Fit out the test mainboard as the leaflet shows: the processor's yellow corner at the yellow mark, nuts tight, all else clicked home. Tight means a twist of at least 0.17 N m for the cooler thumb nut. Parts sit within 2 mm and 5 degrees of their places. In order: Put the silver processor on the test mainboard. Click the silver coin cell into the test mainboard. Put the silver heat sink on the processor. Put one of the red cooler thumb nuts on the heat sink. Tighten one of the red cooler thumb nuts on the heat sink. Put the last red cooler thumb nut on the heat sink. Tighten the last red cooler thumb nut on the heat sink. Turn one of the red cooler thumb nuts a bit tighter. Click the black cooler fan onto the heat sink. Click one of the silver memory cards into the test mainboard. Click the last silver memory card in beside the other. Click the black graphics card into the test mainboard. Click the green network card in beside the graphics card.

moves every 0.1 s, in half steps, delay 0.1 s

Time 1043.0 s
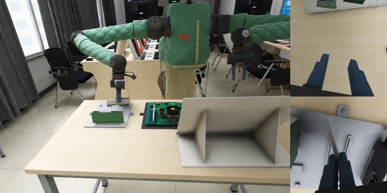C526 R456610473491598482539487409004e381535578 L610581458493592461407508537034e737523506

R553490494497464508500
R552488488499464507500
R551492486501462506500
R550494484503462505500
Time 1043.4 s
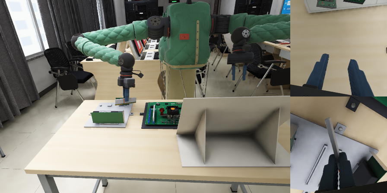C526 R467609470492597478562488423004e382540571 L609581458493592461407508537034e736523506

R550494480503462505500
R549496478503462505500
R549498478506462504500
R547498477511462504500
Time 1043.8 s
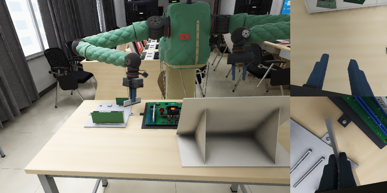C526 R477608466494598479582493443004e386548561 L609581458493592461407508537034e736523506

R545500478514464502500
R543502479516466501500
R541502480515466499500
R541502480515466499500
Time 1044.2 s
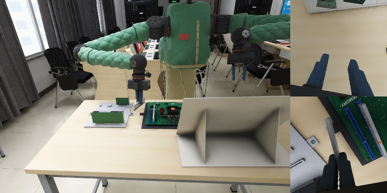C526 R485609461498599489594498465004e391555550 L609581458493592461407508537034e736523506

R542506481515466499500
R544510481513468500500
R539522485509474500500
R532532489506484499500
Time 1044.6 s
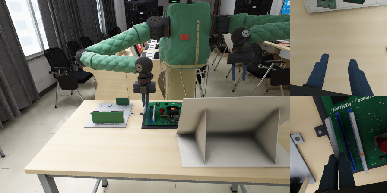C526 R494613456499600498599500487004e397561539 L610581458493592461407508537034e736523506

R520532495504492498500
R508524498
R501512502
hold
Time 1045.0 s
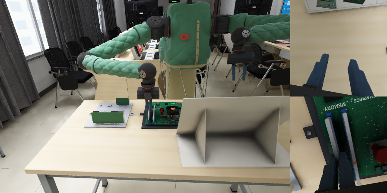C526 R496618455500600500600500490004e399564537 L609581458493592461407508537034e736523506

hold
hold
R504504503
R504512504499498503500
R504512503
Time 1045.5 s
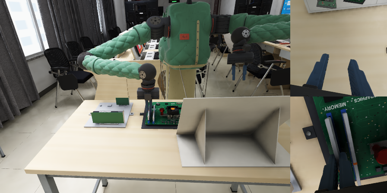C526 R496619456500600500600500490004e400564537 L610581458493592461407508537034e736523506

R501512502
R501514502
R501516502
hold
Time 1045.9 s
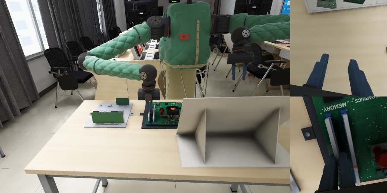C526 R496620456499600499600501491004e400565537 L610581459493592461407508537034e736523506

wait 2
R501510502
hold
R501506502
R501502502
R501498502
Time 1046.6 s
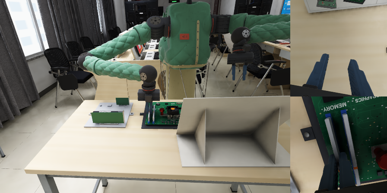C526 R496621456499600500600501491004e400565537 L610581458493592461407508537034e736523506

R501494502
hold
hold
R501494502500500500510
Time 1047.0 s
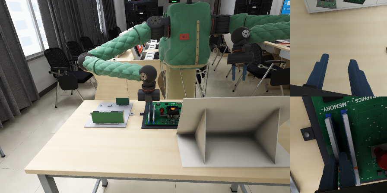C526 R496621456499600500600501491004e400565537 L610581458493592461407508537034e736523506

hold
hold
hold
R501484502
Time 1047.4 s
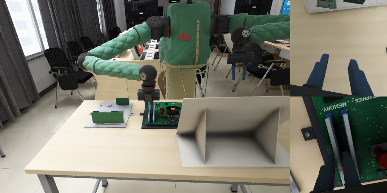C526 R496620456499600500600501491014e400565537 L610581458493592461407508537034e736523506

R501458502500502500500
R494442501496510500500
R483444497491522500500
R472458494489530501500
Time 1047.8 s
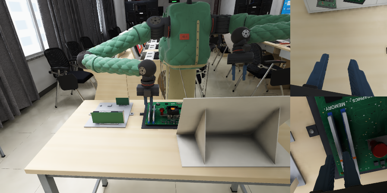C526 R494611455499600497599500483014e398561538 L610581458493592461407508537034e736523506

R467468492487534502500
R464474491485536501500
R464478491484536499500
R462482492484534499525
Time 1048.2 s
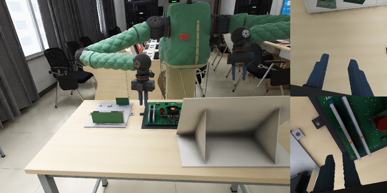C526 R487606453497599488591497460014e394557544 L609581458493592461407508537034e736523506

R460484491484534499500
R460486491487536497500
R460488491490536498500
R458488492494538496500
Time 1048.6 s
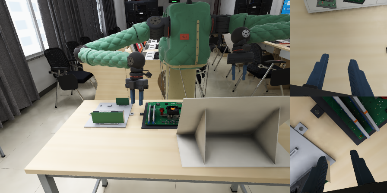C526 R478604451495598480578492438039e391554550 L610581459493592461407508537034e736523506

R459490493496536496500
R457492494496538493500
R457494494497536495500
R457492494497536495500
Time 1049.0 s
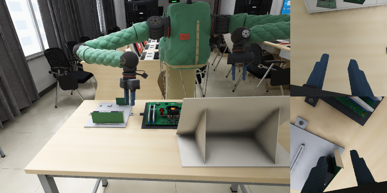C526 R469603449493598479558487420039e388551555 L609581458493592461407508537034e736523506

R459492493499536494500
R460494495503536492500
R461498497507536492500
R461498497509536491500
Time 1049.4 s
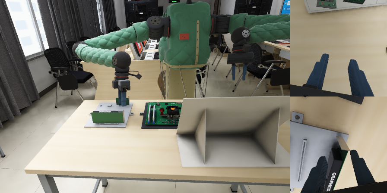C526 R460602448493598483535486407039e387549558 L610581458493592461407508537034e736523506

R462498496511534490500
R462498499513536491500
R464500500514534493500e502500490
R463500498513534494500
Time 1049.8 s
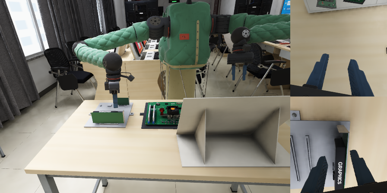C526 R452603447497600493510493401039e387548558 L609581458493592461407508537034e737523506

R463502498509530496500
R468506498507524496500
R470510499505516497500
R479508497504508498500
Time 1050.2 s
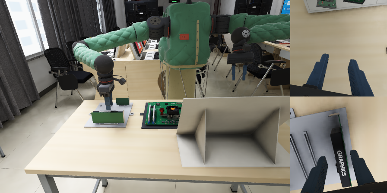C526 R445605446499600499492499400039e387548559 L609581458493592461407508537034e737523506

hold
hold
hold
R502512504
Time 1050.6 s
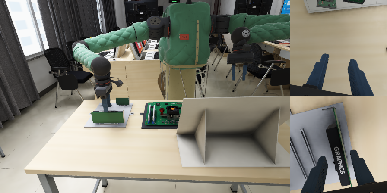C526 R444606446500600500491500400039e387548559 L610581458493592461407508537034e737523506

R499526503
R499536503
R501534502498502501500
R502526504
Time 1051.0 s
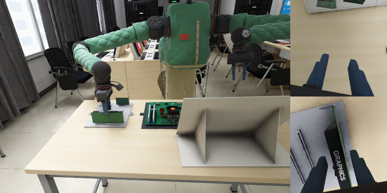C526 R443613446500600500491500400039e387550559 L609581458493592461407508537034e737523506

R502516504
hold
hold
hold
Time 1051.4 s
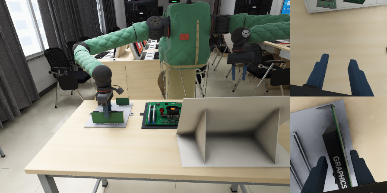C526 R443615446499600500490499400039e387550559 L610581458493592461407508537034e737523506

R501498502500500500460
hold
hold
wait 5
R503480501
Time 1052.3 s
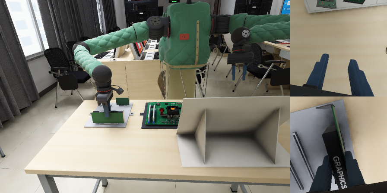C526 R443615446499600500490500400022e387550559 L609581458493592461407508537034e737523506

R504462503
R512444505496500502500
R524432508491500504500
R546430511479500508500
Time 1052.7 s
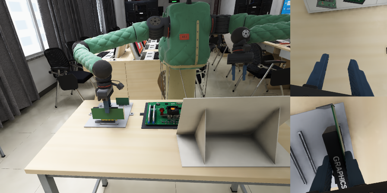C526 R445606446498600497490497401022e386548560 L609581458493592461407508537034e737523506

R568432516470500512500
R584446521464500513500
R589460523465500511500
R595472525468498507500
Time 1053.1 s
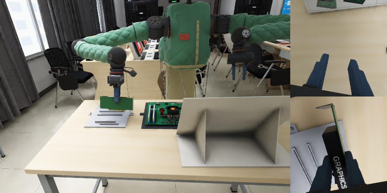C526 R461595450490596474491473404022e385546561 L610581459493592461407508537034e737523506

R603478527472498503500
R610486533481498498500
R613490536493498495500
R611496535499498494500e533550435
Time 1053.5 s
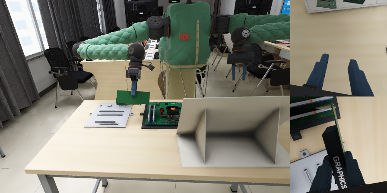C526 R483593456491591461492460409022e389552555 L610581458493592461407508537034e736523506

R612502536503498492500e541552429
R613508540513498489500e550556420
R610514542522498489500
R605518542530500492500
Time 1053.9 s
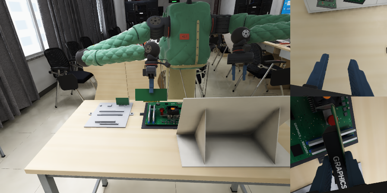C526 R505595464497595468491468406022e398563540 L610581458493592461407508537034e736523506

R603522543537500493500
R598528541538500497500e578556410
R596538542535500498500e573530413
R574544533523500502500e555518435
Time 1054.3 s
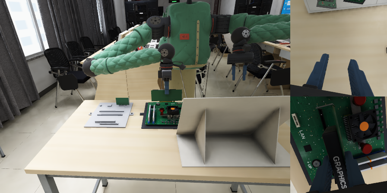C526 R526602472500600493490493401022e412573522 L610581458493592461407508537034e736523506

R551546522514500502500
R527540514
R507526505
R499512503
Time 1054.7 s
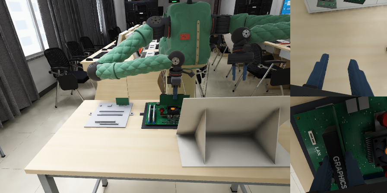C526 R533610475499600500490500400022e417577518 L610581458493592461407508537034e736523506

hold
hold
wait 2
R498496501
hold
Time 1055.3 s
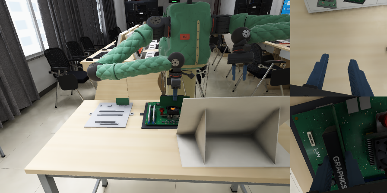C526 R533611475499600500490499400022e417577518 L610581458493592461407508537034e736523506

hold
hold
R499500503500498496500
R497502504500498491500
R496502504
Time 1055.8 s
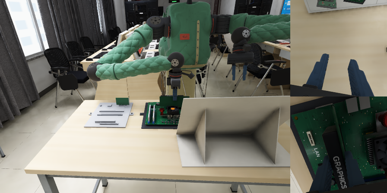C526 R533611475501600500491500400022e416577520 L610581458493592461407508537034e736523506

R496500504
R499500503500500504500
R503500501502500508500
R503500501
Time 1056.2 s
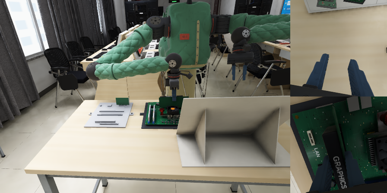C526 R532612475502600500491500400022e416578520 L610581459493592461407508537034e736523506

hold
hold
hold
R501504502
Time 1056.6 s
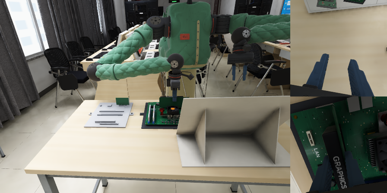C526 R532613475500600500491500400022e416578520 L610581458493592461407508537034e736523506

R501510502
R501514502
R501518502
hold
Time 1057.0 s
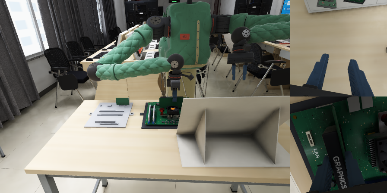C526 R533613475499600500491500400022e417578519 L610581459493592461407508537034e736523506

hold
R499508503
R499502503
R499496503
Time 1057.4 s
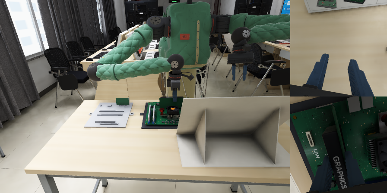C526 R533613475499600500491500400022e417578519 L610581458493592461407508537034e736523506

R501492502
hold
hold
hold
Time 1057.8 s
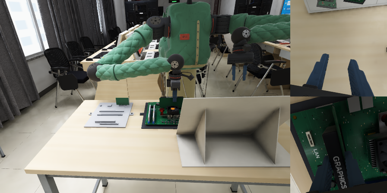C526 R533613475499600500491500400022e417578519 L610581458493592461407508537034e736523506

hold
R499492503500500500512
hold
hold
hold
